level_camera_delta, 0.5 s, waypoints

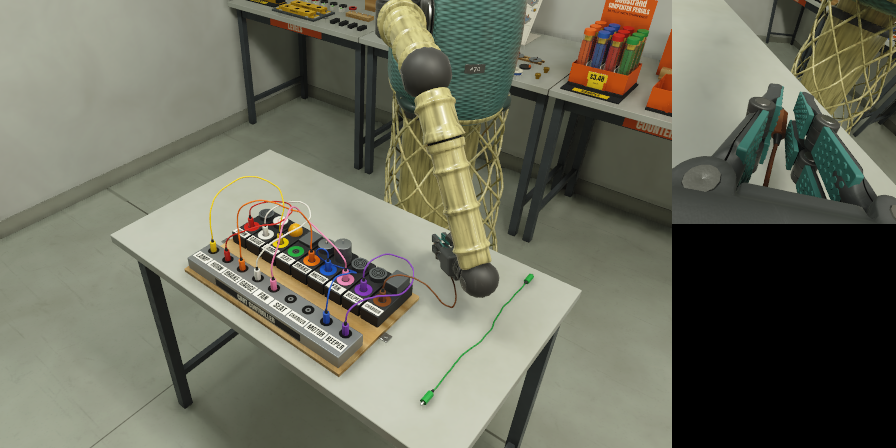R 271 958 1178, -21 31 93, 97 -1 22, 14. Base. Camera 1034, -1 60 80, 100 1 0

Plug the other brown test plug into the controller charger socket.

R478362489475472492486 B500500500
